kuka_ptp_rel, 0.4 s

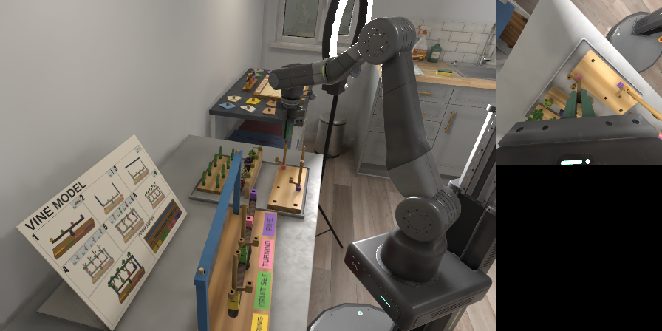R joints 70 36 73 0 70 99, 183 -529 172, 0 0 -100, -19 98 0, 8. Torso joints 408. Base. Camera 742 434 692, -34 -79 -51, -93 37 4

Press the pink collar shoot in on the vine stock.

PTP_REL {A1 -0.58, A2 -2.97, A3 -3.14, A4 0.02, A5 6.12, A6 -2.43}
GRIP(0.1)
